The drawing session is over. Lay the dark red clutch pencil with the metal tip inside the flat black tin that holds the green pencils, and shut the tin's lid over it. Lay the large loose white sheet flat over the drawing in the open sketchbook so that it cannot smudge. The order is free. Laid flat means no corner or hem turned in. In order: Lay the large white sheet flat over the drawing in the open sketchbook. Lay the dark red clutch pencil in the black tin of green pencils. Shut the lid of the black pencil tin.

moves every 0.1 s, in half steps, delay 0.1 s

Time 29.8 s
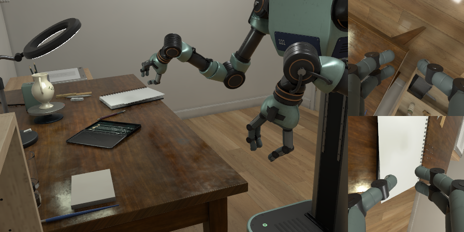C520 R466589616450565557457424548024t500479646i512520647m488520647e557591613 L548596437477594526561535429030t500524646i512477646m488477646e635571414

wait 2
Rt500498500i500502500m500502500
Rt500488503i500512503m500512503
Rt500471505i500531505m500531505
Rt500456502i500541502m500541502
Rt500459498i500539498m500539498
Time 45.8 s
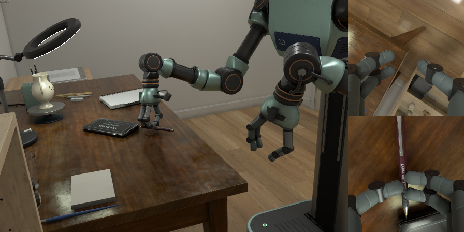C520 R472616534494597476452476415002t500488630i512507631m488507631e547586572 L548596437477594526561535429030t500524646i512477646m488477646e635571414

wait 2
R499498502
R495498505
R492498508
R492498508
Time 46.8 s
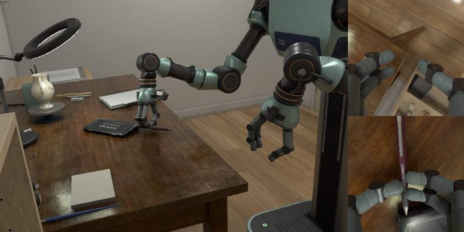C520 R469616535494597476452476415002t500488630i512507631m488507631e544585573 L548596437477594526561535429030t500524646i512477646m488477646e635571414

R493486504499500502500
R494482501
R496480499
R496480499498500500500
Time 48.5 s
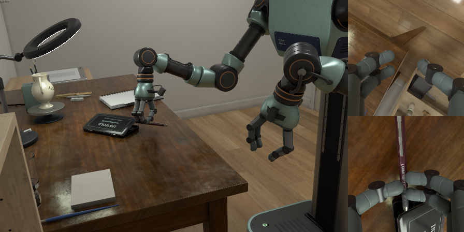C520 R467612535493596474452474416002t500488630i512507631m488507631e542583574 L548596437477594526561535429030t500524646i512477646m488477646e635571414

R495474497493500504500
R491460490491502504500
R488454484491500504500
R486454477493500504500
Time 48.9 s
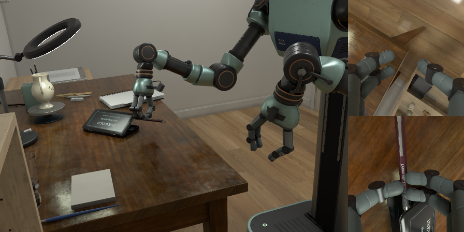C520 R465606534491595470453469418002t500488630i512507631m488507631e541582574 L548596437477594526561535429030t500524646i512477646m488477646e635571414

R484458471495500503500
R484464469
R483472471
R483478471
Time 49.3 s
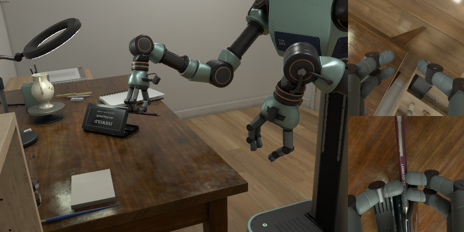C520 R462599527489594467453466418002t500488630i512507631m488507631e537578570 L548596437477594526561535429030t500524646i512477646m488477646e635571414

R485482475
R488488478
R491490482
R495494489
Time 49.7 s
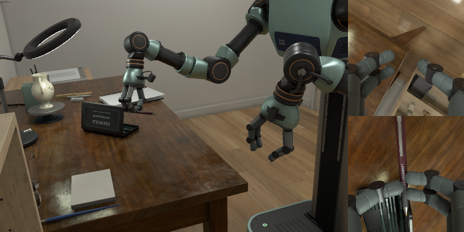C520 R459596522489594467453466418002t500488630i512507631m488507631e534573566 L548596437477594526561535429030t500524646i512477646m488477646e635571414

R497496497
hold
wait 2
R502498500
R499496496
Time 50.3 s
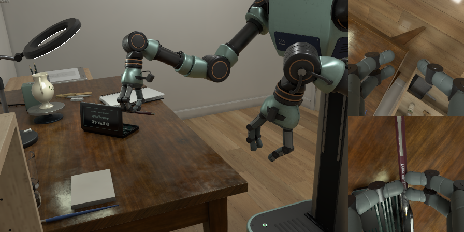C520 R458595521489594467453466418002t500488630i512507631m488507631e533572565 L548596437477594526561535429030t500524646i512477646m488477646e635571414

R499496494
R499496496
R503498503498500500500
R507500511
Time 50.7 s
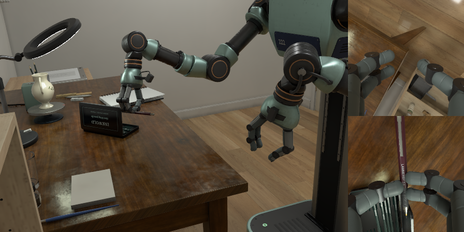C520 R458595520489594467453466418002t500488630i512507631m488507631e533571564 L548596437477594526561535429030t500524646i512477646m488477646e635571414

R514506523498498499500
R519508534497498497500
R520510538497498497500
R518506531499498496500
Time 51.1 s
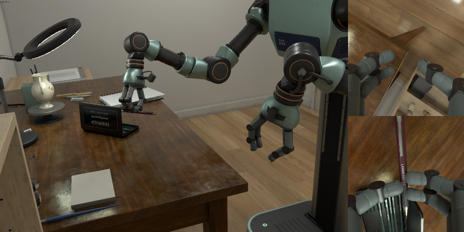C520 R460596523490593466454465418002t500488630i512507631m488507631e534574567 L548596437477594526561535429030t500524646i512477646m488477646e635571414

R513504519
Rt500514489i500489493m500492496
hold
hold
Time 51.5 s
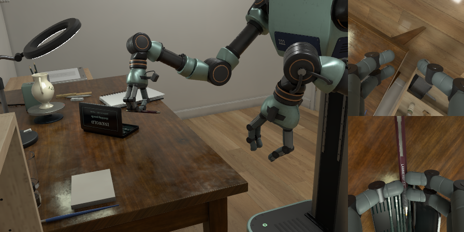C520 R462597527492593465454466418002t500488630i512507631m488507631e535576570 L548596437477594526561535429030t500524646i512477646m488477646e635571414

R501510520
R498524540503500497500
R480538559507502496500
R459536566508502498500
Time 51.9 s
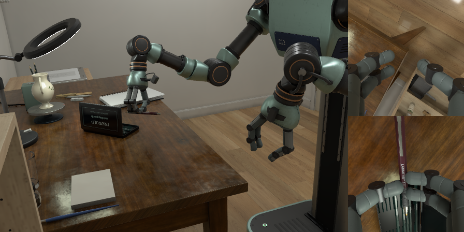C520 R461601532494594467453468418002t500488630i512507631m488507631e535577573 L548596437477594526561535429030t500524646i512477646m488477646e635571414

R434532564510502500500
R418524558510500500500
R419516547509500502500
R430512540509502502500
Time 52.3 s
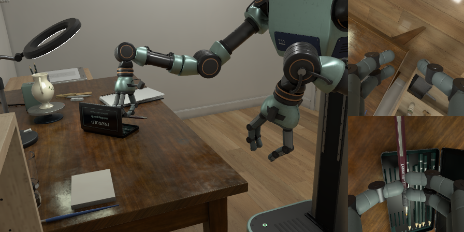C520 R447608545495596473452474416002t500488630i512507631m488507631e527570579 L548596437477594526561535429030t500524646i512477646m488477646e635571414

R439516536509502502500
R453526528507502502500
R472536519507502502500
R488534509504500501500
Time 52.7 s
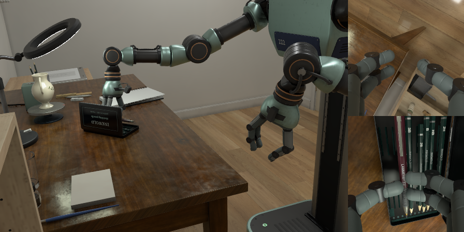C520 R435613551493597478452478415002t500488630i512507631m488507631e518554579 L548596437477594526561535429030t500524646i512477646m488477646e635571414

R499522502
R502510501
hold
hold
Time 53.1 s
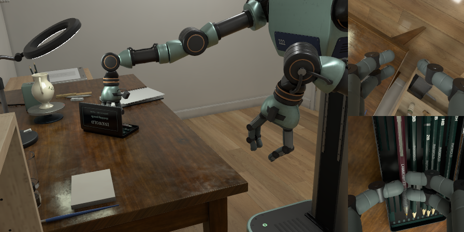C520 R434616552493598480452479415002t500488629i512507631m488507631e516547578 L548596437477594526561535429030t500524646i512477646m488477646e635571414

hold
R504498501t500509494i500493496m500495498
R504496499t500502499i500499500m500499500
Rt500499500i500501500m500501500
R504496501t500497500i500503500m500503500
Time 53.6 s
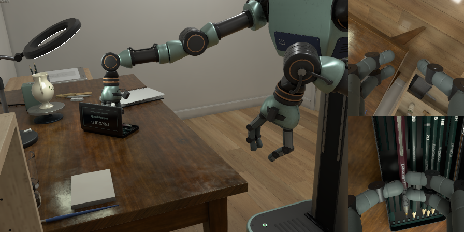C520 R434616551493598480452479415002t500488630i512507631m488507632e516547577 L548596437477594526561535429030t500524646i512477646m488477646e635571414

Rt500496499i500504499m500504499
Rt500496500i500504500
Rt500497500i500503500
R502496501
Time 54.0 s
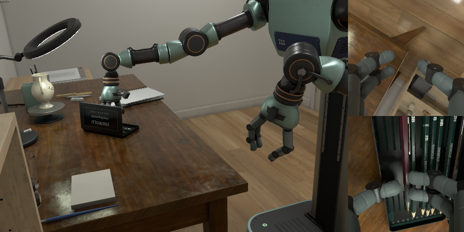C520 R434616551493598480452479415009t500485629i512511631m488510631e516547577 L548596437477594526561535429030t500524646i512477646m488477646e635571414

R504486501
R506472500
R511462501t500502500i500501500m500502500
R515454500
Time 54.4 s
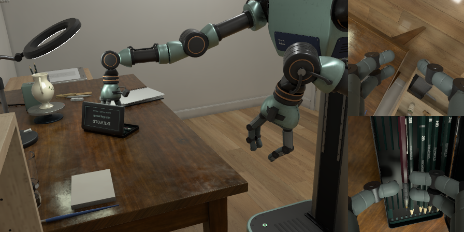C520 R434614551493598480452479415012t500483629i512512631m488511631e516549578 L548596437477594526561535429030t500524646i512477646m488477646e635571414

R515460500
R513468501
R508482500
hold
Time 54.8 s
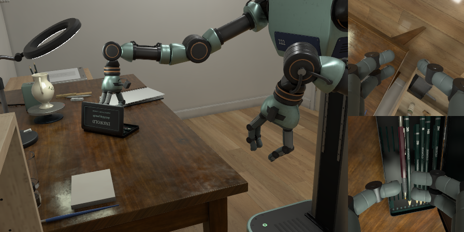C520 R436606551493598480452479415011t500485629i512513631m488513631e518555579 L548596437477594526561535429030t500524646i512477646m488477646e635571414

R502498501
hold
R503500503i500500499
R510506514497500503500
R517512527495500505500t500501500
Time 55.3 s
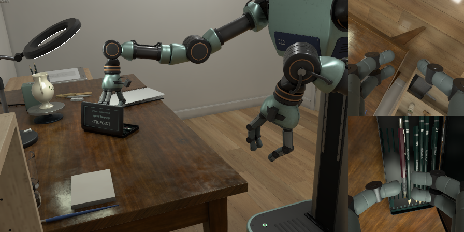C520 R436605551493598480452479415011t500485629i512513631m488513631e518555579 L548596437477594526561535429030t500524646i512477646m488477646e635571414

R523520533493500506500
R522522532494500508500
R520524530494502508500
R517526527492502508500
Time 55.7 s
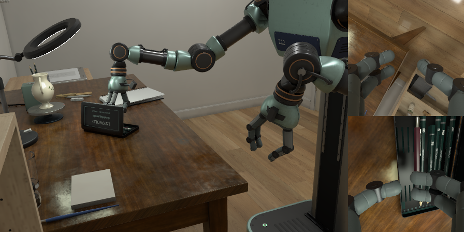C520 R440609557489596476453474416010t500486629i512513630m488513631e524566585 L548596437477594526561535429030t500524646i512477646m488477646e635571414

R515526525491500506500
R514524523493500506500
R511516520
R512512516499500502500
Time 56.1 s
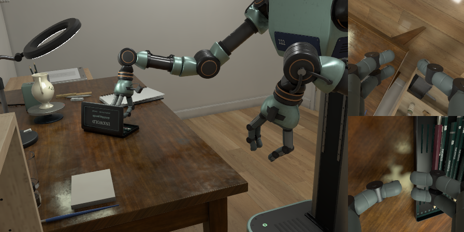C520 R442615562484594471454467418010t500486629i512513630m488513631e529573592 L548596437477594526561535429030t500524646i512477646m488477646e635571414

R510506514
R508502515
R508496515
R510494514501500498500
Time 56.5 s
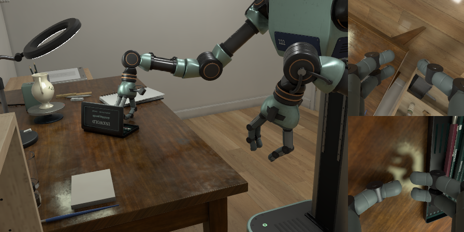C520 R444617565483594470454466418010t500486629i512513630m488513631e532576595 L548596437477594526561535429030t500524646i512477646m488477646e635571414

R509494510
hold
hold
hold
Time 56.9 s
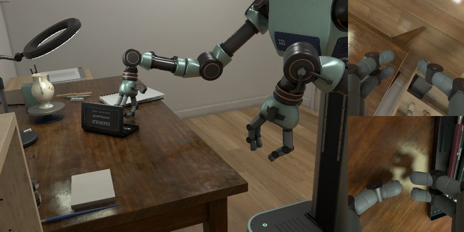C520 R445616567484594471454467418010t500486629i512513630m488513631e532576596 L548596437477594526561535429030t500524646i512477646m488477646e635571414

R497478486t500491500i500509500m500508499
R493458473m500509499
R489432455500500502500m500508500
R486418446
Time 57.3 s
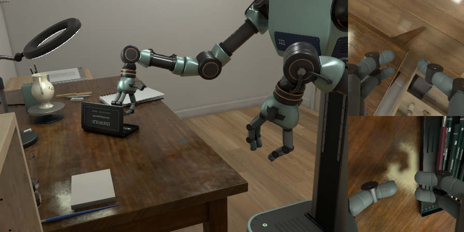C520 R444611563484594471454467418023t500479629i512520630m488519630e531574594 L548596437477594526561534429030t500524646i512477646m488477646e635571414

R484408436
R484416436498500500500
R476432430
R469456427
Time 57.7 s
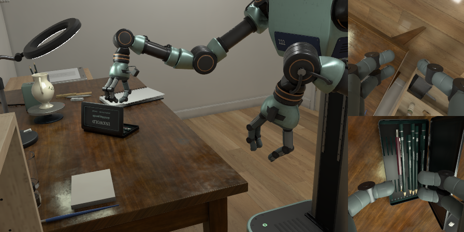C520 R441593550483594471454466418028t500477629i512522631m488522631e524567584 L548596437477594526561535429030t500524646i512477646m488477646e635571414

R468484432
R474506445
R484528467
R493536487499500502500
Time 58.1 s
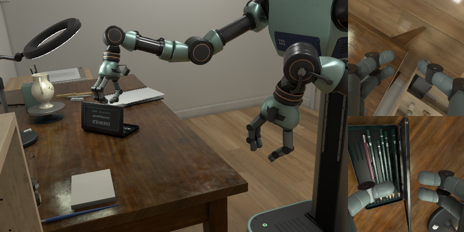C520 R435592536484594471454466418028t500477629i512522631m488522631e520555574 L548596437477594526561535429030t500524646i512477646m488477646e635571414

R508536515493500506500
R518528532485500508500
R526526545482502511500
R526526545482500511500
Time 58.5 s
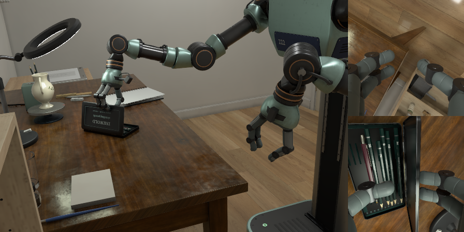C520 R436598539480591465455460420028t500477629i512522631m488522631e522561577 L548596437477594526561535429030t500524646i512477646m488477646e635571414

R525534541485500508500
R524544537491500504500
R520548530
R515544525
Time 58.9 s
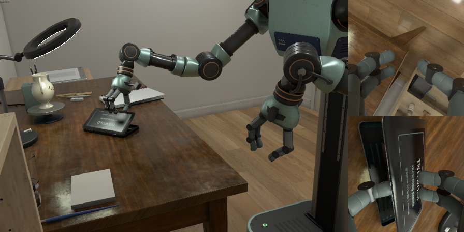C520 R441607547475587457457451424028t500477629i512522631m488522631e530574587 L548596437477594526561535429030t500524646i512477646m488477646e635571414

R512530522
R514520523
R514508523504500499500
R514500521509500496500
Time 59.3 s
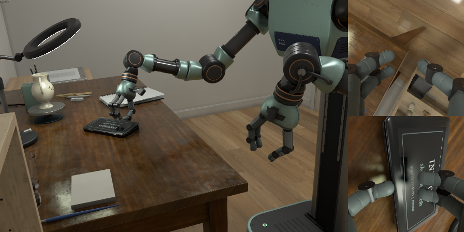C520 R443613552475587457457451424028t500477629i512522631m488522631e533578592 L548596437477594526561535429030t500524646i512477646m488477646e635571414

R510498514518500489500
R506498507525500485500
R503500503531500482500
R503500503532500482500
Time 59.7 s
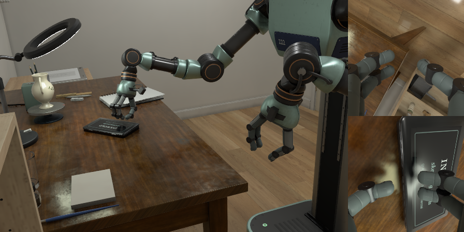C520 R444613555482594470454465418028t500477629i512522631m488522631e532576590 L548596437477594526561534429030t500524646i512477646m488477646e635571414

R503498503531500482500
R503500503529500483500
R503508503522500488500
R503516503516500492500
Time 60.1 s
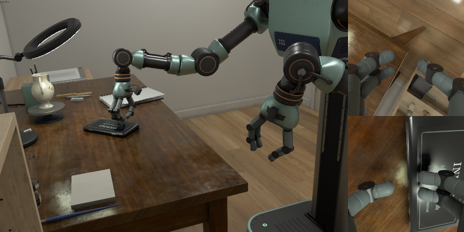C520 R445614556495599490451489413028t500477629i512522631m488522631e526568580 L548596437477594526561535429030t500524646i512477646m488477646e635571414

R502522501511500495500
R502520501507500496500
R503520503i500501501
hold
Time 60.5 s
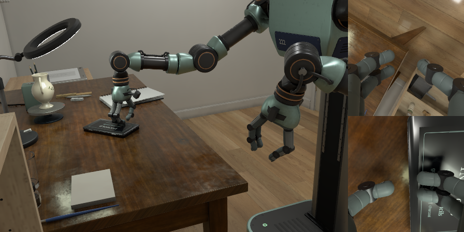C520 R445616555497600497451496413027t500477629i512520629m488521629e524563576 L549596437477594526561535429030t500524646i512477646m488477646e635571414

hold
R506494507496500501500t500496500i500507503m500507503
R509470510491500504500t500488503i500518507m500518507
R519446510482500509500t500485508i500523510m500524510
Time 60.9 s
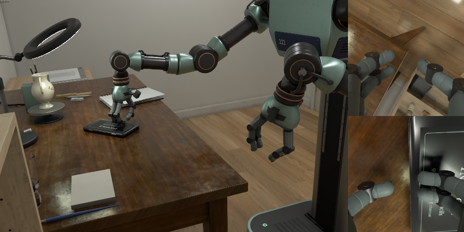C520 R445616556497600495451494413031t500475629i512523630m488524631e524564577 L548596437477594526561535429030t500524646i512477646m488477646e635571414

R530430511474500511500i500514507m500514507
R541436508472500511500i500504503m500504503
R539446509472498511500
R533460506477498508500m500497500
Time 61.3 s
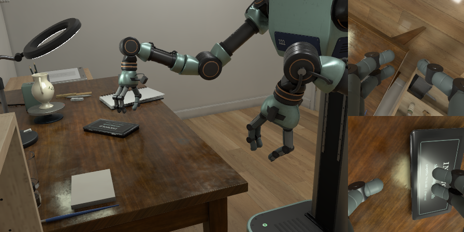C520 R451603557489597478452476416061t500462637i512540638m488540639e529573586 L548596437477594526561535429030t500524646i512477646m488477646e635571414

R522474505484500504500
R513486501492500502500
R506494500t500499500
hold
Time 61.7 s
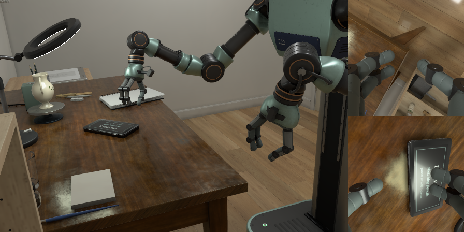C520 R455598557486594469454466418060t500462637i512539638m488538639e533577593 L548596437477594526561535429030t500524646i512477646m488477646e635571414

hold
hold
hold
hold
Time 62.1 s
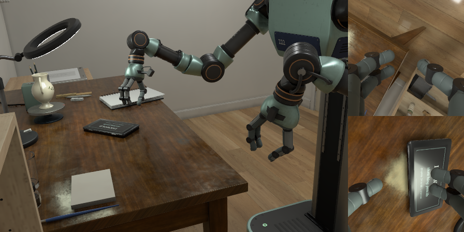C520 R455598557486594469454466418061t500461637i512539638m488538639e533577593 L548596437477594526561535429030t500524646i512477646m488477646e635571414

hold
hold
hold
hold
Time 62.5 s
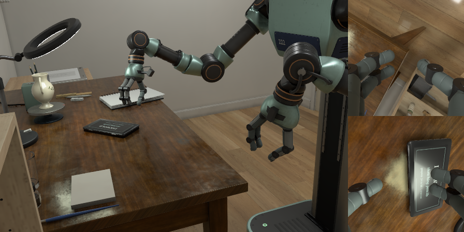C520 R455598558486594469454466418061t500461637i512539638m488538639e533577593 L548596437477594526561535429030t500524646i512477646m488477646e635571414

done
